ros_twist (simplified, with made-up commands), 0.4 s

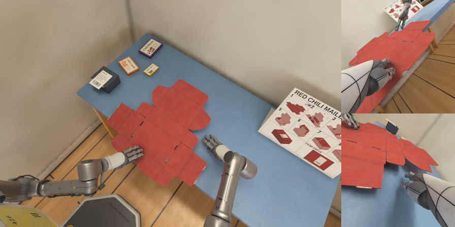R 742 -300 798, 1 3 -100, 42 91 3, 39, tips 30 104 101, 28 155 105, 5 166 110, -19 156 106. L 432 52 769, 13 -4 -99, -94 32 -14, 39, tips 31 -105 101, 28 -155 105, 5 -166 111, -19 -156 105. Base. Camera 367 -247 1828, 38 25 -89, 60 -80 3

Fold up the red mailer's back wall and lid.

right_twist: {linear: {x: 0.001, y: 0.007, z: -0.004}, angular: {x: 0.02, y: -0.01, z: 0.00}}
right_gripper: {position: 0.040}
right_thumb: {thumb_x: 0.000, thumb_y: 0.000, thumb_z: 0.000}
right_index: {index_x: 0.000, index_y: 0.000, index_z: 0.000}
right_middle: {middle_x: 0.000, middle_y: 0.000, middle_z: 0.000}
right_ring: {ring_x: 0.000, ring_y: 0.000, ring_z: 0.000}
left_twist: {linear: {x: 0.001, y: -0.001, z: -0.016}, angular: {x: 0.00, y: 0.00, z: 0.00}}
left_gripper: {position: 0.038}
left_thumb: {thumb_x: 0.000, thumb_y: 0.000, thumb_z: 0.000}
left_index: {index_x: 0.000, index_y: 0.000, index_z: 0.000}
left_middle: {middle_x: 0.002, middle_y: -0.001, middle_z: -0.004}
left_ring: {ring_x: 0.000, ring_y: 0.000, ring_z: 0.000}
cmd_vel: {linear: {x: 0.000, y: 0.000}, angular: {z: 0.000}}
